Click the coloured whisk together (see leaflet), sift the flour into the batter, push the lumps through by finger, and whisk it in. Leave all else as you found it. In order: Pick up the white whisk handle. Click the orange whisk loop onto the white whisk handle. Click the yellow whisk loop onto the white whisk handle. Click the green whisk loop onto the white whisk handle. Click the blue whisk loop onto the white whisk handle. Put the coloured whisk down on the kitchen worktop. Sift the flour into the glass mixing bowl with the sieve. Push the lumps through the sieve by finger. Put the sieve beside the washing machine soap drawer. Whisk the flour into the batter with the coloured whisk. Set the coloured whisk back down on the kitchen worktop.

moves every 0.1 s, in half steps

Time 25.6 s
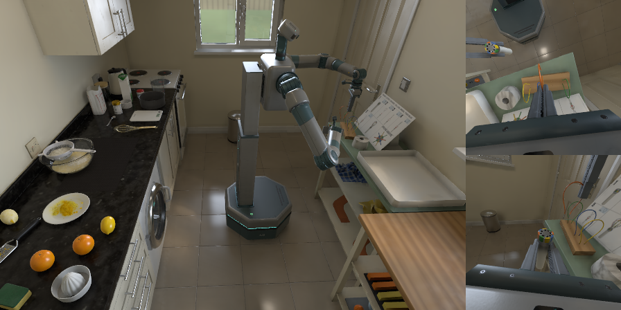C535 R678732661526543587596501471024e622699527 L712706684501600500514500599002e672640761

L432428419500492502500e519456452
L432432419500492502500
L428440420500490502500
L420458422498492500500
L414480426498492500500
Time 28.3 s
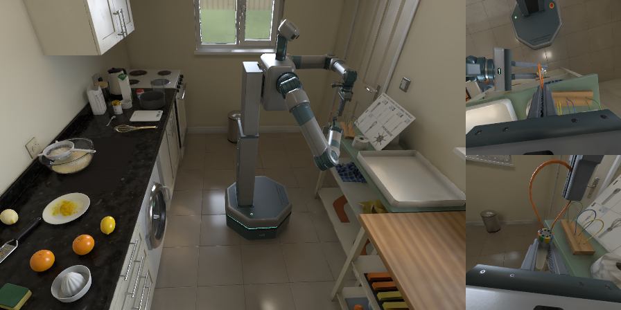C535 R678732661526543587596501471024e622699527 L685702657500600500505500600002e678636742

L496516502
L498518502
L498522502
L498526502
L496528502
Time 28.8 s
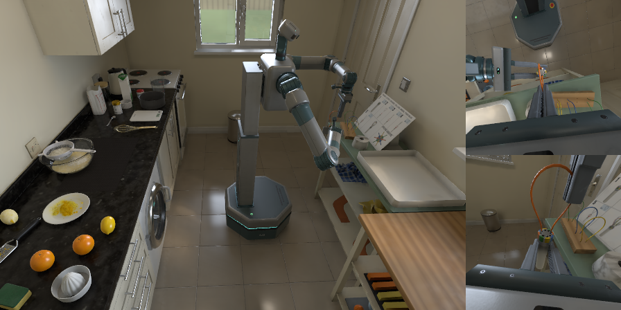C535 R678734661526544586596501471024e622700527 L685705657499600500505500600002e678638742

L494526502
hold
L494514502
L494502504
L494490502
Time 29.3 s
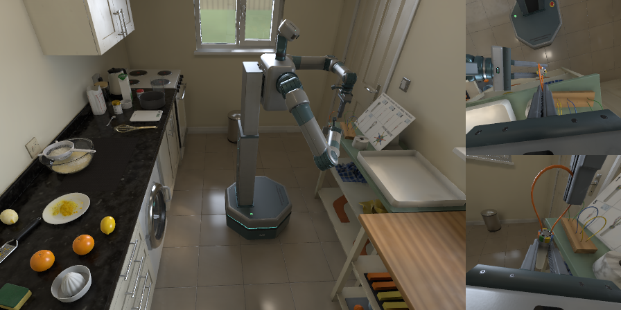C535 R677733661526544586596502471024e622700527 L685705657500600500505500600002e678638742

L492482502
L492480502
hold
L494492502
hold
hold
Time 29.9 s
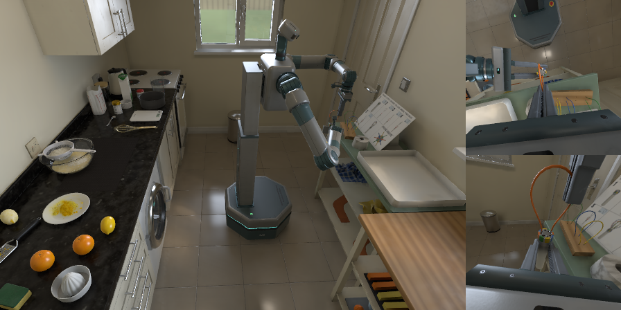C535 R678731661526542587596500471024e622699527 L685702657501600500505500600002e678636742

L496496502498500502510
hold
hold
L498496502
L498480502
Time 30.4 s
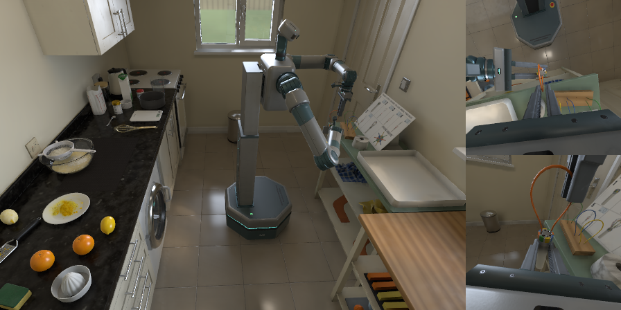C535 R678732661526543587596501471024e622699527 L685702657500600499505501600012e678636742

L502462502
L512442504
L526434505500500500504
L552450513500504500500
L578476518500506500507
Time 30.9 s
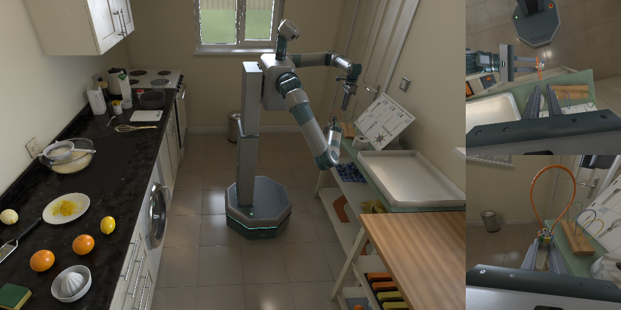C535 R678732661526543587596500471024e622699527 L691691658500600499506501600019e678630742

L603506524500508500500
L615524528500508498500
L617542527500508498500
L611552526500508498500
L601568524500508498500
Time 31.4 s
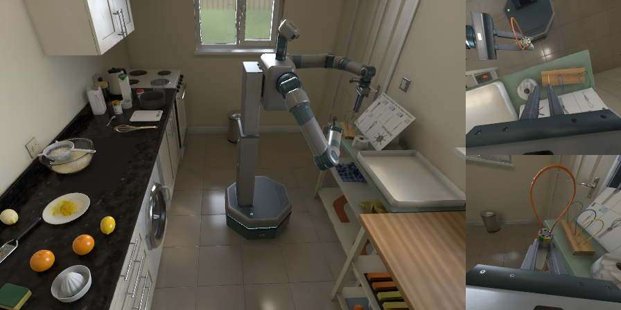C535 R678732661526543587596501471024e622699527 L716698664499600499512501599019e678634741

L586576520500508498503
L564566517500506496500
L542550511500506496500
L522526508
hold
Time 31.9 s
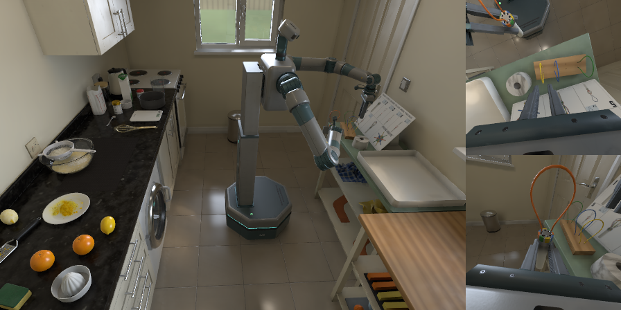C535 R678732661526543587596501471024e622699527 L728710666500600499517501599022e679641737

hold
L498500502
hold
hold
hold
L498508502
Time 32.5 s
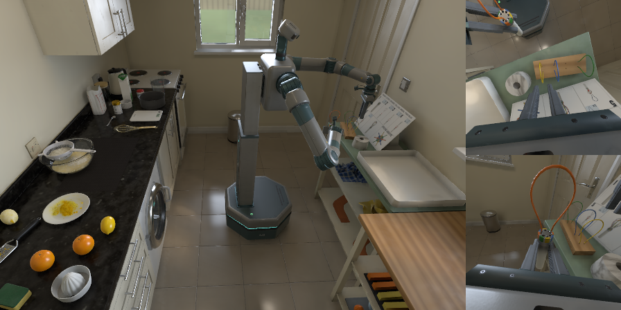C535 R678732661526543587596501471024e622699527 L728711666500600499517501599022e679641737

L500522502
L500542502
L500554502
L500562502
L498560502
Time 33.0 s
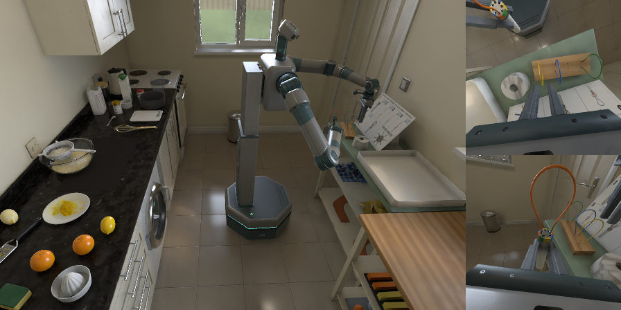C535 R678732661526543587596501471024e622699527 L729720666500600499517501599022e678646736

L498550502
L496538502
L498524502
L496512502
hold
